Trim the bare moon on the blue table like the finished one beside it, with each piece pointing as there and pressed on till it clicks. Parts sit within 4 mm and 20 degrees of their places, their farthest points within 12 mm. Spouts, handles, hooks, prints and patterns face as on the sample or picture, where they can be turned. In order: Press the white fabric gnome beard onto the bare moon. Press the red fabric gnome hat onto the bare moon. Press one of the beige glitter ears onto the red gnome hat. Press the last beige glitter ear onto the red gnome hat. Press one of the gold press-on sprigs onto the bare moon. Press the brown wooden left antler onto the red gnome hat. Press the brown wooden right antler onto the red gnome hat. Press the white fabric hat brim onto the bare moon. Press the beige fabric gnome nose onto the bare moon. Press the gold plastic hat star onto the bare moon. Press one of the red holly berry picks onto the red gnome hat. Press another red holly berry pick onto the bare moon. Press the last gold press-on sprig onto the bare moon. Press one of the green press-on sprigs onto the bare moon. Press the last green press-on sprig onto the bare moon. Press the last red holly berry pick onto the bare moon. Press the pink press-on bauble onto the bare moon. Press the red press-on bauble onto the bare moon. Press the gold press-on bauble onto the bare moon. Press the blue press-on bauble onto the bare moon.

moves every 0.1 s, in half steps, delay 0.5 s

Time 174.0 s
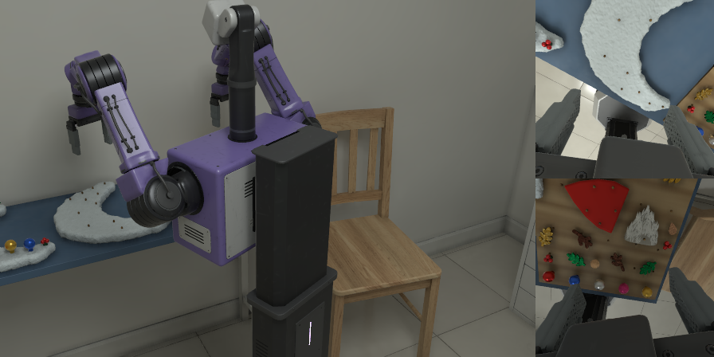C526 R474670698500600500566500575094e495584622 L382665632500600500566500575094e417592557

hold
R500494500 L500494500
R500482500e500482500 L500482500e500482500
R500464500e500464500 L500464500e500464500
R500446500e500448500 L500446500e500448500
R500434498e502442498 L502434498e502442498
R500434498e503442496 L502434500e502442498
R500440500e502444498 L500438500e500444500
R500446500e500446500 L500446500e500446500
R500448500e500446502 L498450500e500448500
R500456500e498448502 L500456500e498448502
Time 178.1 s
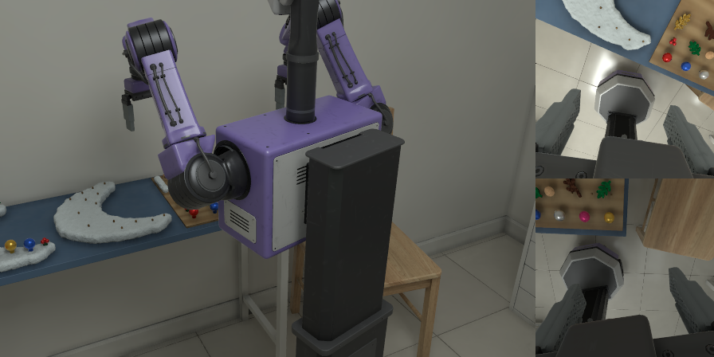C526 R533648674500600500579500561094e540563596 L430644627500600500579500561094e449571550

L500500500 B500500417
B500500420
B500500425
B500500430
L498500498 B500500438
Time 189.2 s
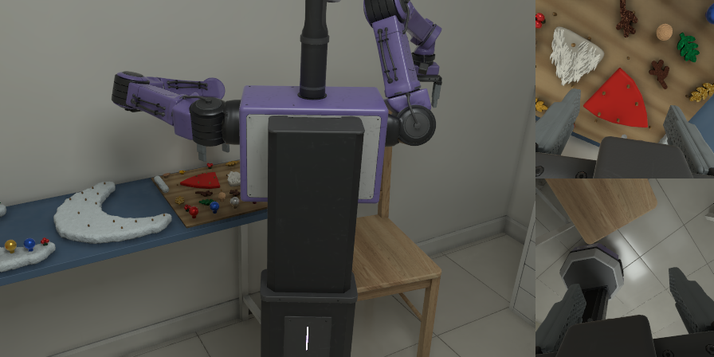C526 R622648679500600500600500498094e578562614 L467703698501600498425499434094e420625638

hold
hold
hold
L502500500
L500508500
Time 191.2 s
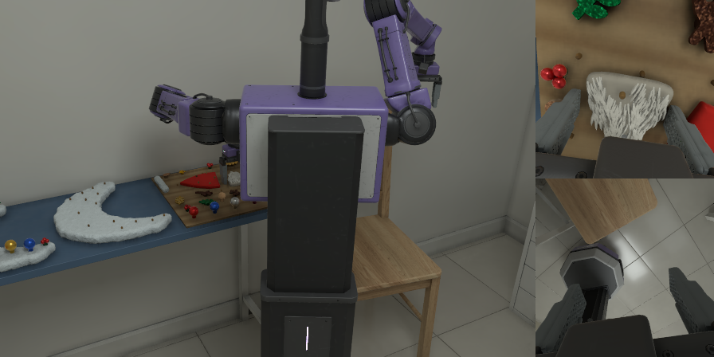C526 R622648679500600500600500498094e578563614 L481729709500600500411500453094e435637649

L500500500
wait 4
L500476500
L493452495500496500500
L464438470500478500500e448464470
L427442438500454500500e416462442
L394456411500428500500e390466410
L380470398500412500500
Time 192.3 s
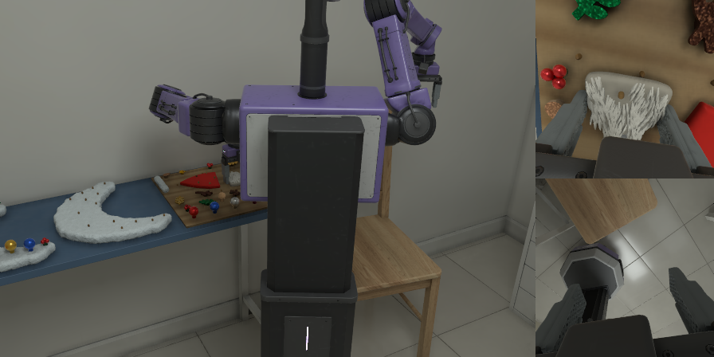C526 R622648679500600500600500498094e578563614 L481728709500600500411500453078e435636649

L378480396498400500500
L384486399498396500500
L389488404498392500500
L395490409498392500500
L398492411498392500500
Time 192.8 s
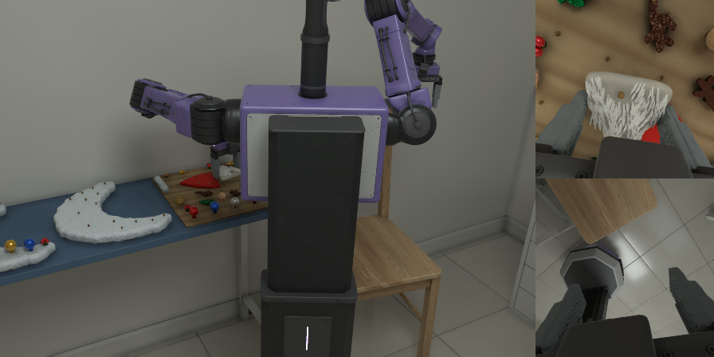C526 R622649679500600500600500498094e578563614 L466717697500600501432501427078e418629636

L400494414498392500500
L402496416498392500500
L402496416498392500500
L402496416498392500500e491522377
L402496416498392502500e500518381
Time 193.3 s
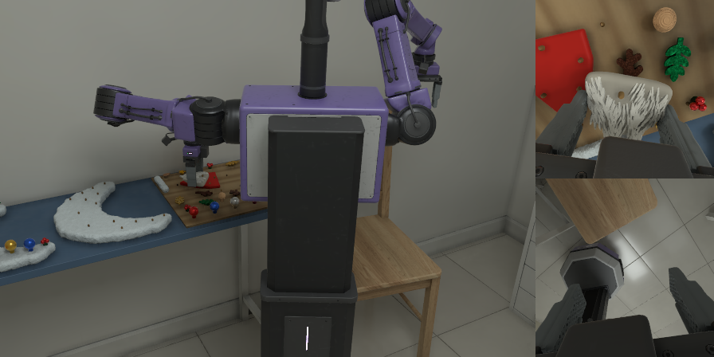C526 R622648679500600500600500498094e578563614 L443715678500600501501501400078e403627611

L400498414498392502500e508510384
L398498413498392502500e515510389
L393500409498392500500
L389500406498394500500
L382502401500396500500
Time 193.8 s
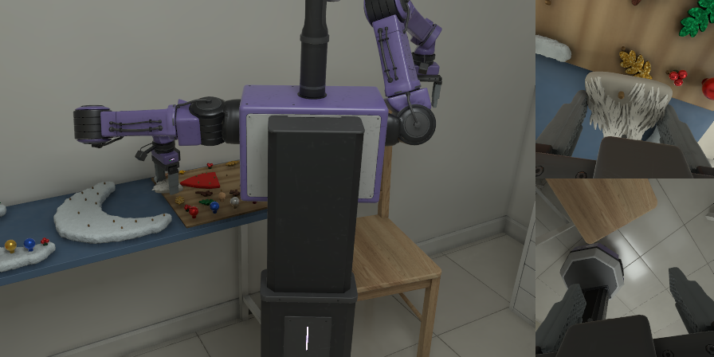C526 R622648679500600500600500498094e578563615 L423714661500600501571500429078e399631585

L378504396500400502500
L376506396500412502500
L382510399498426500500
L402512416500452500500e525510457
L425516436
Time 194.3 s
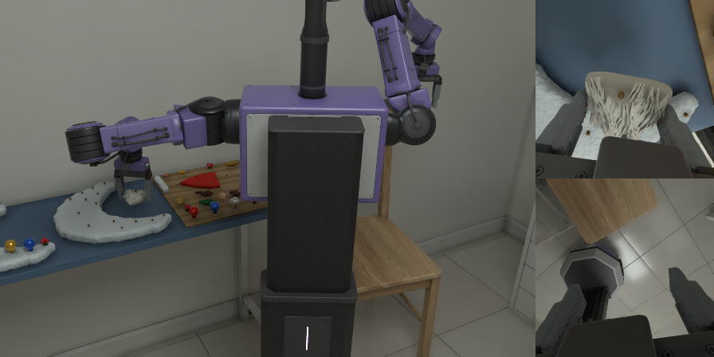C526 R622648679500600500600500498094e578563614 L401713642501600500600499499078e403633562

L457514463
hold
hold
hold
L500512498
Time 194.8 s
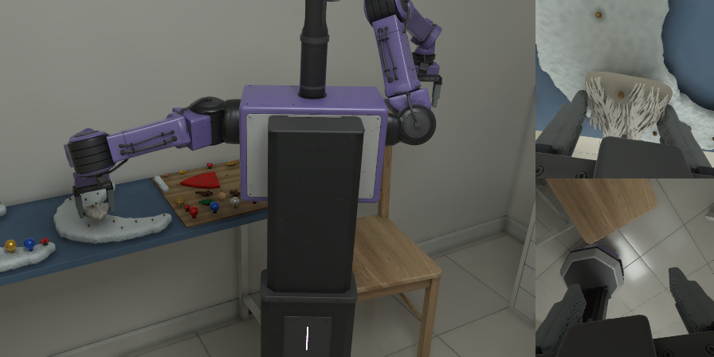C526 R622648679500600500600500498094e578562615 L378715623501600500589499546078e409634550

L500522498498502502500
L500528498
L500526500
L500522500500500500500
L500518500
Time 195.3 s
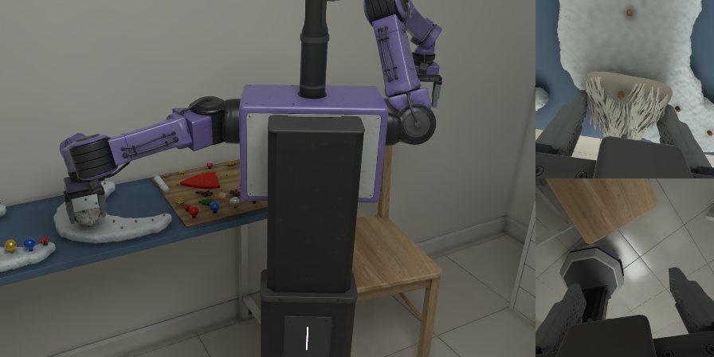C526 R622648679500600500600500498094e578562615 L375717621500600500589500546078e409634549

hold
L500506500
hold
hold
L500512500
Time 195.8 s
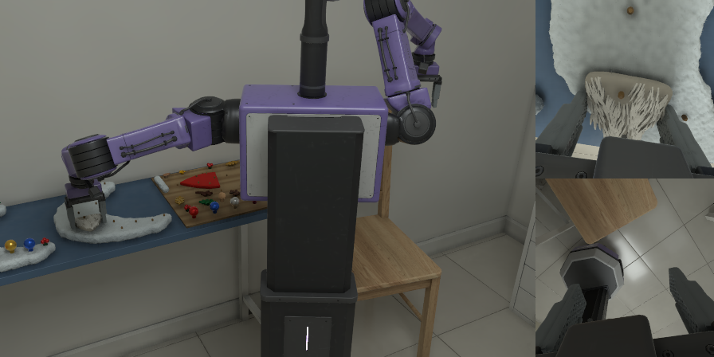C526 R622648679500600500600500498094e578562615 L375722620500600499589501545078e409635551

L500520500
L500522500
hold
hold
L500520500
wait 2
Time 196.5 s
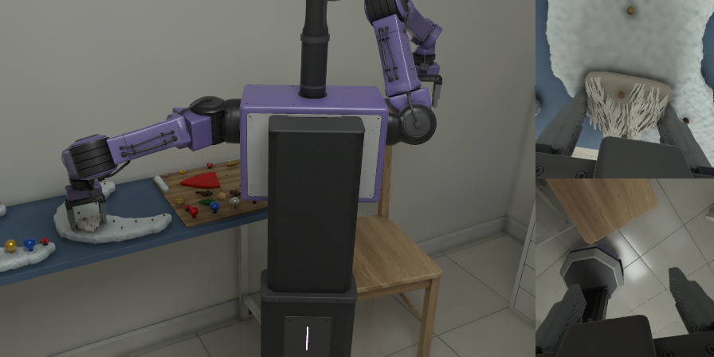C526 R622648679500600500600500498094e578562615 L375723620499600500589501546078e408635551

L500510500
L500502500
L500500500
L500500500498500500511
hold
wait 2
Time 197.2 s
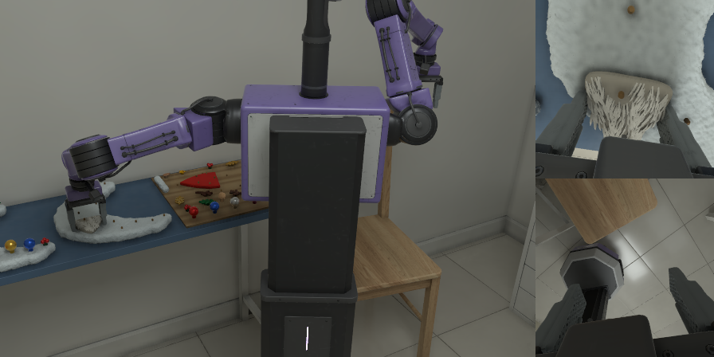C526 R622649679500600500600500498094e578563615 L375723620499600501589501546078e409635551

L500494500
L502474500
R500500500 L507450507500496498500e506494489
L536442540500484498500
L568448581500470500500
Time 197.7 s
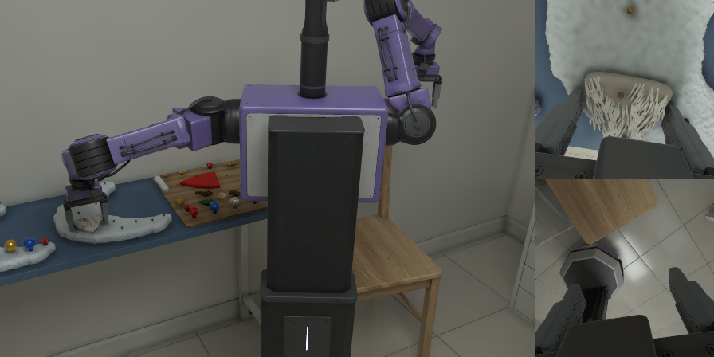C526 R622648679500600500600500498094e578562614 L375723620499600499589501546089e408635551

L595466616500454500500
L609480632498444500505
L612492637500434498500
L614496637500428498500
L615502635500422498500
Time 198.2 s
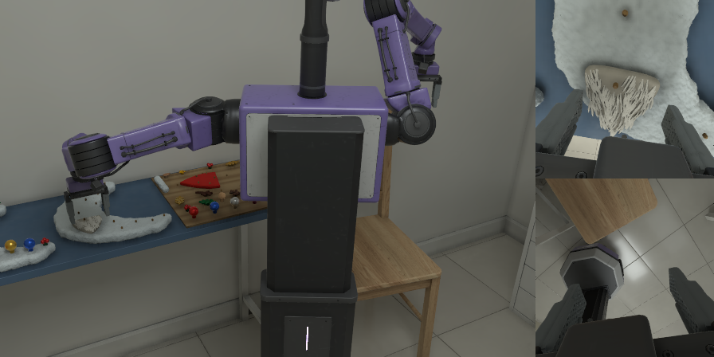C526 R622648679500600500600500498094e578563615 L380715625500600500585500552089e408633551

L615502635500420498500
L614506637502418498500
L614508637502420500500
L614510637502424500500
L612512637502430500500
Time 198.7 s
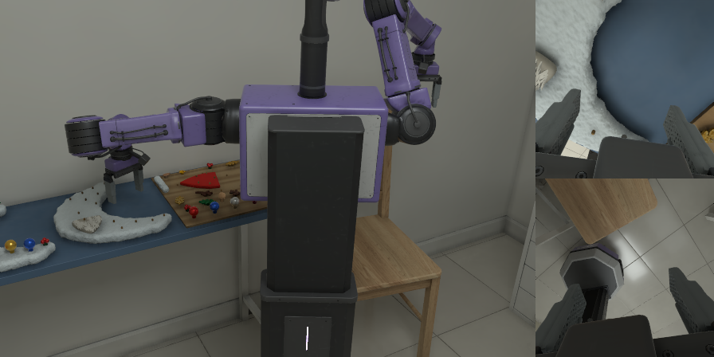C526 R622648679500600500600500498094e578563614 L402712653500600499553501585094e400630575

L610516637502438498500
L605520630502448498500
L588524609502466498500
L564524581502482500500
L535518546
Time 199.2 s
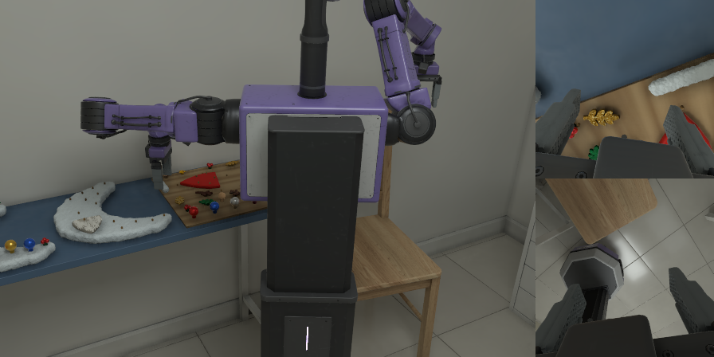C526 R622648679500600500600500498094e578563614 L426714681501600499500501600094e402629607

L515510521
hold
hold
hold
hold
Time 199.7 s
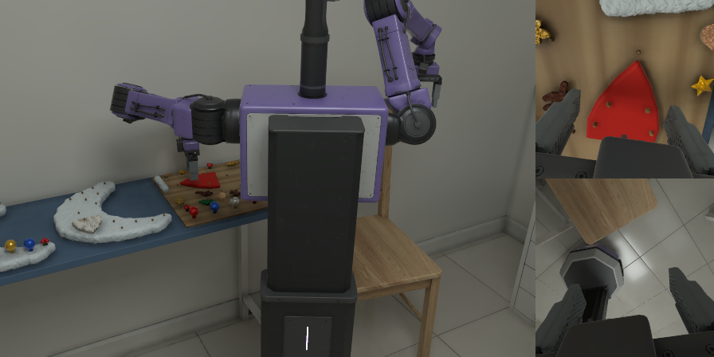C526 R622649679500600500600500498094e578563614 L444719702501600500477501597094e414630631

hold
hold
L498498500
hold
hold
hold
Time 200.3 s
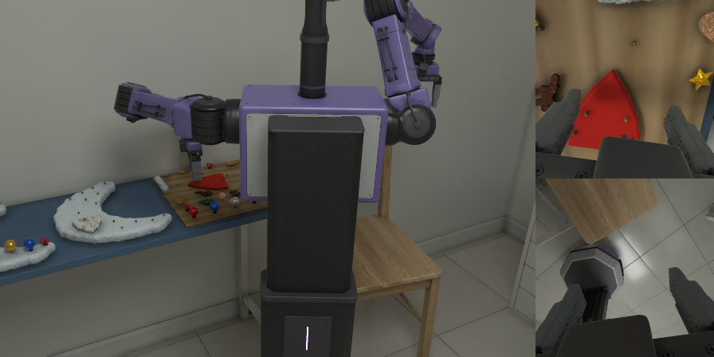C526 R622648679500600500600500498094e578563614 L444719703501600500476500597094e414630632

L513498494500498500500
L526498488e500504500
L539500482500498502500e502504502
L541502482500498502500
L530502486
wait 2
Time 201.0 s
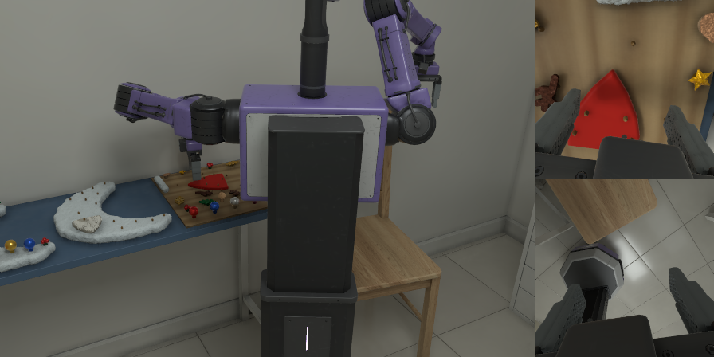C526 R622648679500600500600500498094e578562615 L445719703501600500476500597094e414630632

hold
hold
L500514500
L500528500498498502500
L500542500
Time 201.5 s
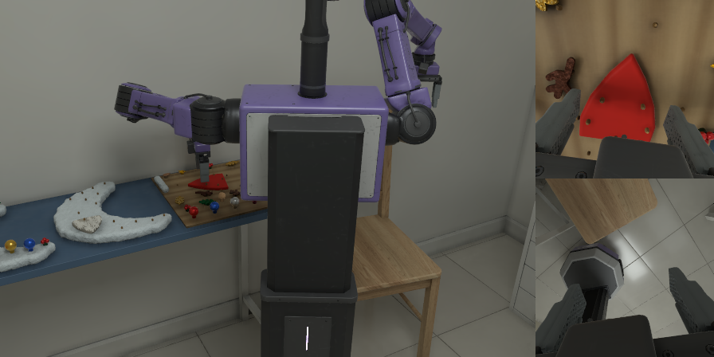C526 R622648679500600500600500498094e578562615 L451719700500600500475500597094e415630632

L500546500
L500538500
L500528500
hold
hold
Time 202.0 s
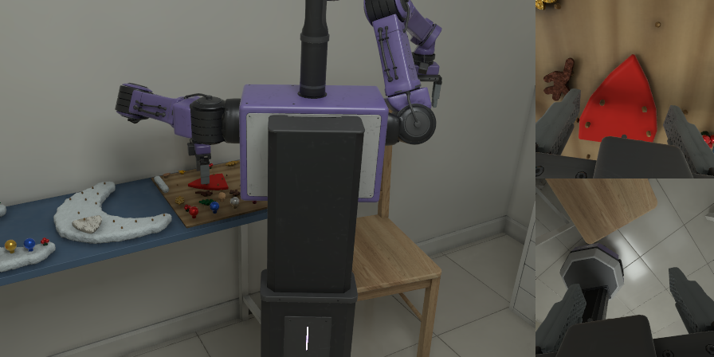C526 R622648679500600500600500498094e578562615 L451723700500600499474500597094e416631634

hold
L500500500500500500460
L500500500500500500460
L500500500500500500490
L500500500500500500490
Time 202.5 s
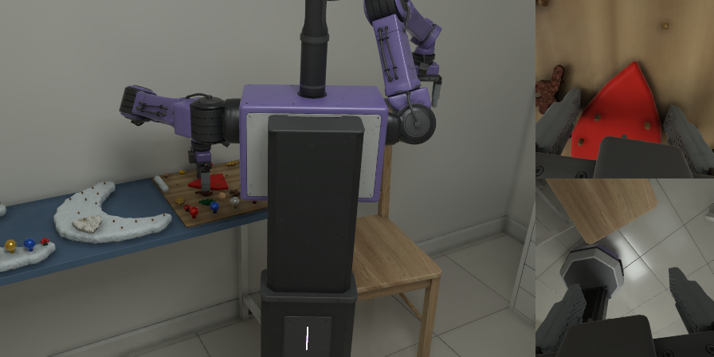C526 R622648679500600500600500498094e578562615 L451729700500600499474501597094e417633635

L500500500500500500490
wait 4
L498474500
L491450495500504500500e479484477
L454434473500516498500
L411440446500530498500
L374452426500546500500
L355466415500558500500
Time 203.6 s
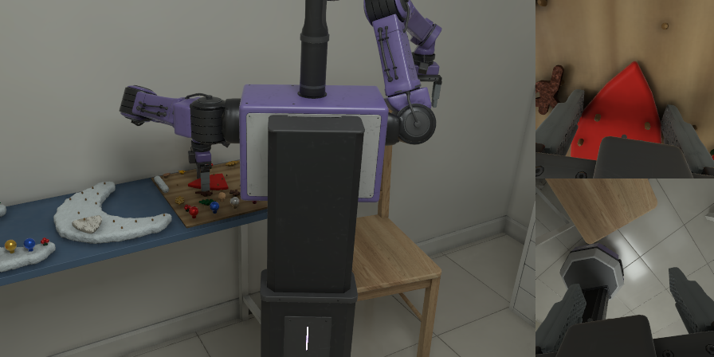C526 R622648679500600500600500498094e578562615 L451728700500600499474501597087e417633635

L350478410500568500500
L348484408498574500500
L348488408498578500500
L346490407498580502500
L346494407500580500500
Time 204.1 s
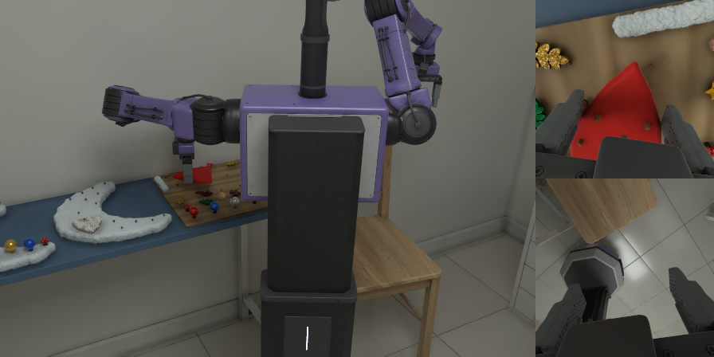C526 R622648679500600500600500498094e578562615 L434716690500600501497499600087e405629618

L346496409500580500500
L346498409500576500500
L348500410500572502500e502504436
L350504410500562502500e503502452
L356508413500552502500e503500468
